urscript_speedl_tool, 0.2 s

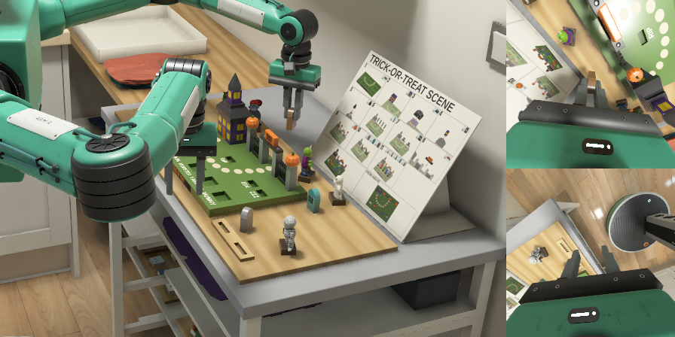R -89 728 1347, 1 100 0, -100 1 -8, 42. L 129 772 1813, 1 100 0, -92 1 38, 13. Base. Camera 1709, 2 45 89, 100 -5 0

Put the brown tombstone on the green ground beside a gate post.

speedl(in_tool([0.000, 0.000, 0.000, 0.00, 0.00, 0.00]), a=5) # right
rq_move(157) # right
speedl(in_tool([0.221, -0.018, -0.137, 0.01, -0.03, -0.84]), a=5) # left
rq_move(254) # left
set_base([0.000, 0.000, 0.00])
